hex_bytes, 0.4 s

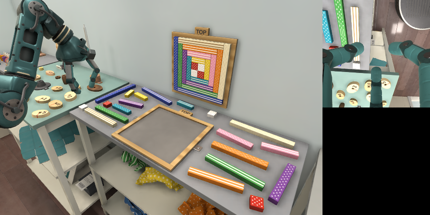R -280 280 621, 0 100 0, -90 0 -44, 44, tips 0 -30 152, 26 15 152, -26 15 152. Base. Camera 472, -2 52 86, 100 3 0

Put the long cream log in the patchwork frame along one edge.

800800800800800800B328008008008008008008008008008497FF7B6
